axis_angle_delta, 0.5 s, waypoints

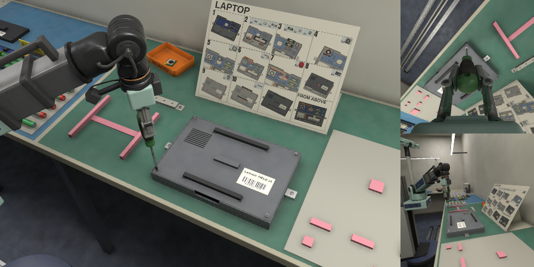R 397 -431 200, 0 0 -100, 68 73 0, 31. Base. Camera -59 -847 820, 58 35 -74, 46 -88 -6

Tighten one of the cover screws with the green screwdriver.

position: 0.0 -0.3 -0.2; rotation: 0.00 0.00 -1.00 59.8; gripper: 2.2
base: 0.0 0.0 0.0
